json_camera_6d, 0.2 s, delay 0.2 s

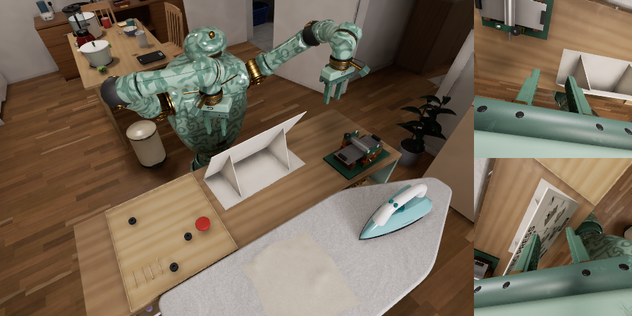R -67 -91 873, 6 69 72, -97 -13 20, 41. L 342 -217 952, 6 69 72, -86 40 -32, 41. Base. Camera 889, -6 -69 -72
{"right": {"position": [-0.067, -0.091, 0.873], "rotation": [-0.232, 0.710, -0.664, -0.971, -0.126, 0.205], "gripper": 0.041}, "left": {"position": [0.342, -0.217, 0.952], "rotation": [0.507, 0.599, -0.620, -0.860, 0.399, -0.318], "gripper": 0.041}, "base": [0.000, 0.000, 0.000]}

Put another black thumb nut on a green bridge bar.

{"right": {"position": [-0.067, -0.090, 0.873], "rotation": [-0.233, 0.710, -0.664, -0.971, -0.126, 0.205], "gripper": 0.041}, "left": {"position": [0.342, -0.217, 0.952], "rotation": [0.507, 0.599, -0.620, -0.860, 0.399, -0.318], "gripper": 0.041}, "base": [-0.012, -0.113, 0.000]}
